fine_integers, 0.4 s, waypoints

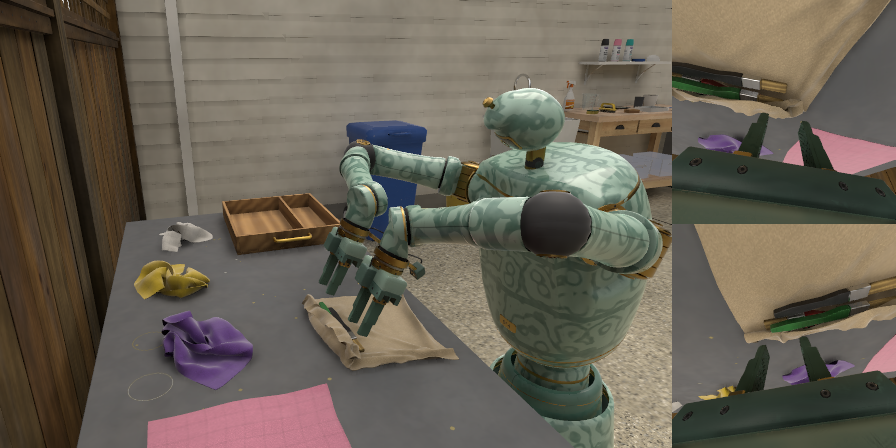R 587 -104 77, 44 0 -90, 0 100 0, 42. L 581 71 76, 44 0 -90, 1 100 0, 41. Base. Camera 886 816 563, -31 -89 -33, -94 33 0
58705,-10427,7659,-17,26898,-44,4189,58101,7109,7571,147,26907,-22,4115,0,0,0

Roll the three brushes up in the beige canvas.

66083,-9627,6488,-18,30799,41,5989,64884,5582,6777,161,30799,70,5915,-5,5,-1
